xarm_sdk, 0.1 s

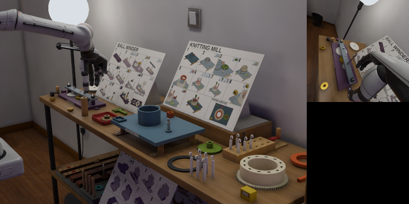R 584 60 114, 0 0 -100, 70 71 0, 91, tips 21 11 177, 33 122 178, 9 123 178, -14 57 94, -30 55 84. Base. Camera -296 -1737 638, 54 79 -30, 82 -57 -2
arm.set_servo_cartesian([583.5, 59.6, 113.5, -179.7, 0.0, 135.5])
arm.set_gripper_position(565)
arm.move_thumb(21.3, 10.8, 176.8)
arm.move_index(33.5, 122.4, 178.1)
arm.move_middle(9.0, 123.0, 178.1)
arm.move_ring(-14.1, 56.7, 93.7)
arm.move_little(-30.5, 55.3, 84.5)
base.move(0.0, 0.0, 0.0)

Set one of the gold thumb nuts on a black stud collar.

arm.set_servo_cartesian([567.8, 59.6, 113.8, -179.6, -0.1, 135.5])
arm.set_gripper_position(450)
arm.move_thumb(21.3, 20.9, 176.8)
arm.move_index(33.5, 110.4, 178.1)
arm.move_middle(9.0, 111.0, 178.1)
arm.move_ring(-14.2, 56.7, 93.8)
arm.move_little(-30.2, 55.3, 84.4)
base.move(0.0, 0.1, 0.0)
